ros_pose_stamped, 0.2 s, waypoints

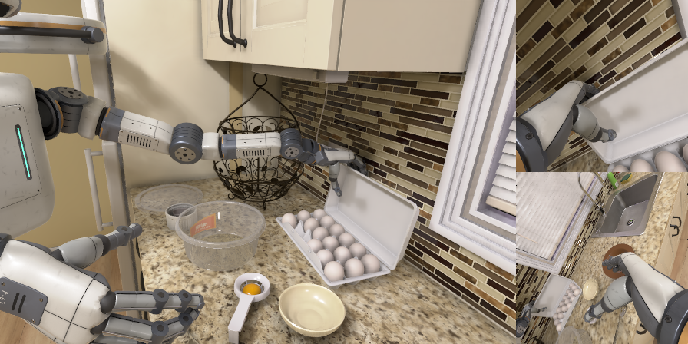R 512 -96 260, 26 92 -28, 88 -35 -34, 96, tips 15 -12 123, 21 106 124, 4 106 125, -13 107 122, -28 104 102. L 663 538 147, 39 27 -88, -65 -60 -47, 68, tips 15 -5 125, 21 -89 126, 4 -87 125, -13 -90 122, -28 -91 108. Camera 710 -327 477, -33 88 -34, 93 36 3
right_pose: {position: {x: 0.5124, y: -0.0956, z: 0.2600}, orientation: {x: -0.713, y: -0.363, z: -0.405, w: 0.442}}
right_gripper: {position: 0.0960}
right_thumb: {thumb_x: 0.0149, thumb_y: -0.0120, thumb_z: 0.1231}
right_index: {index_x: 0.0211, index_y: 0.1056, index_z: 0.1242}
right_middle: {middle_x: 0.0039, middle_y: 0.1063, middle_z: 0.1253}
right_ring: {ring_x: -0.0126, ring_y: 0.1067, ring_z: 0.1216}
right_little: {little_x: -0.0282, little_y: 0.1043, little_z: 0.1022}
left_pose: {position: {x: 0.6633, y: 0.5376, z: 0.1475}, orientation: {x: -0.885, y: 0.395, z: -0.125, w: 0.210}}
left_gripper: {position: 0.0684}
left_thumb: {thumb_x: 0.0149, thumb_y: -0.0047, thumb_z: 0.1248}
left_index: {index_x: 0.0208, index_y: -0.0891, index_z: 0.1256}
left_middle: {middle_x: 0.0044, middle_y: -0.0869, middle_z: 0.1254}
left_ring: {ring_x: -0.0126, ring_y: -0.0904, ring_z: 0.1219}
left_little: {little_x: -0.0276, little_y: -0.0908, little_z: 0.1083}

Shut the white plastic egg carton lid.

right_pose: {position: {x: 0.5128, y: -0.0952, z: 0.2598}, orientation: {x: -0.713, y: -0.363, z: -0.405, w: 0.442}}
left_pose: {position: {x: 0.6632, y: 0.5385, z: 0.1459}, orientation: {x: -0.886, y: 0.395, z: -0.124, w: 0.208}}
left_gripper: {position: 0.0713}
left_thumb: {thumb_x: 0.0151, thumb_y: -0.0039, thumb_z: 0.1247}
left_index: {index_x: 0.0207, index_y: -0.0895, index_z: 0.1255}
left_middle: {middle_x: 0.0043, middle_y: -0.0903, middle_z: 0.1254}
left_ring: {ring_x: -0.0126, ring_y: -0.0902, ring_z: 0.1219}
left_little: {little_x: -0.0275, little_y: -0.0903, little_z: 0.1092}
